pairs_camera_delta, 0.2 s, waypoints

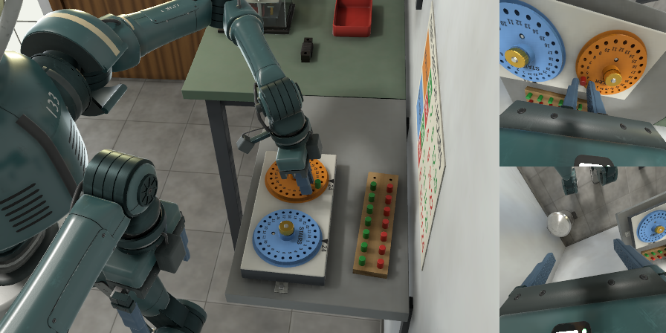R -116 160 749, 9 69 72, 36 -70 62, 110. L 108 32 1090, 28 69 67, 18 -72 67, 17. Base. Camera 885, -9 -69 -72

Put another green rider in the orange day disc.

R: position x=+0 y=+0 z=+0 | L: position x=+13 y=-23 z=-20 rotation rx=+0.3 ry=-1.1 rz=+1.0 grip=+2 | base forward=+0 left=+0 turn_left=+0.0
